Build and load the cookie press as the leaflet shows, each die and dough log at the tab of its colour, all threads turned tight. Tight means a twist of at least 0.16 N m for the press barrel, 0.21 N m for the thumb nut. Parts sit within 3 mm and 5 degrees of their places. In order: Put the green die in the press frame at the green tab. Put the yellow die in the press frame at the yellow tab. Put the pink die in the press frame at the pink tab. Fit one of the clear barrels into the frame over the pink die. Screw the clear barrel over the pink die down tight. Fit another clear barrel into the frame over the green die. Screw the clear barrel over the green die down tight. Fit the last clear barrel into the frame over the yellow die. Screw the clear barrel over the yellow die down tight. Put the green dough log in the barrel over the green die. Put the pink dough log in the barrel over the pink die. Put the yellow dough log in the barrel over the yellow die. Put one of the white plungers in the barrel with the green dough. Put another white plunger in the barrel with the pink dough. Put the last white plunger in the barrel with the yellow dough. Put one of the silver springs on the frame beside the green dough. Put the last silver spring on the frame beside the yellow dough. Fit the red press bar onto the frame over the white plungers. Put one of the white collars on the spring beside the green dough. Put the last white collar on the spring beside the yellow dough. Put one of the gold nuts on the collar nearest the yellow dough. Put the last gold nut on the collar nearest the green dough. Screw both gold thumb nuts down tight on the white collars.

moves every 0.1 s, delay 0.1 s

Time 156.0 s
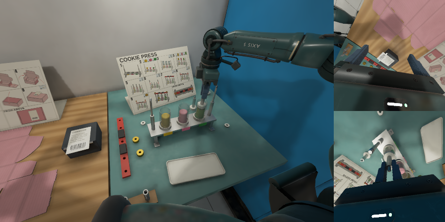C541 R536581369500600501497501400015e592525318 L386555296501600501425500566110e369521226 E481541

R500501500
hold
hold
R500500500500500500510
hold
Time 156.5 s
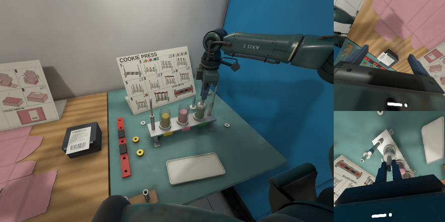C541 R536582369499600501497501400015e592525318 L386555296501600501425500566110e369521226 E481541

hold
hold
R500497500e499495500
R500481500
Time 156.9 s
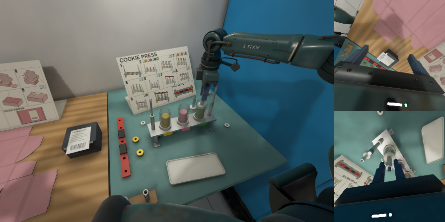C541 R536582369499600501497501400025e592525318 L386555296501600501425500566110e369521226 E481541

R501464502
R512462510
R525470520
R536486529
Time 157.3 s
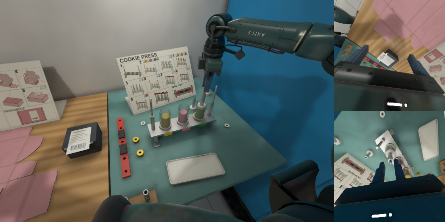C541 R538571371500600501497501400025e592521318 L386556296501600501425500566110e369521226 E481541

R541500533
R543509534
R542514533
R538524530
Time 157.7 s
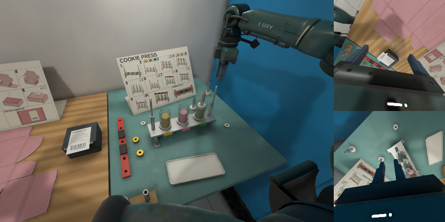C541 R554568384499600501497501400025e591522319 L386556296501600501425500566110e369521226 E481541

R532535526
R524545519
R515549512
R508543507e495515504
